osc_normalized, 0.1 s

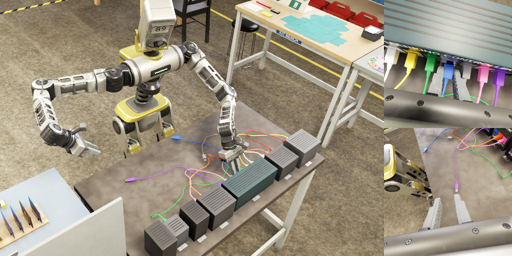R 278 -458 227, 12 70 -70, 99 -17 1, 26. L 617 51 60, 49 0 -87, 0 -100 0, 19. Base. Camera 1287 -929 1289, -54 54 -65, 66 75 8

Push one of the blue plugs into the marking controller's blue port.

[0.000, 0.000, 0.000, 0.000, 0.000, 0.000, 0.53, 0.029, -0.004, -0.001, 0.000, 0.000, 0.000, 1.00, -0.002, 0.000, 0.001]
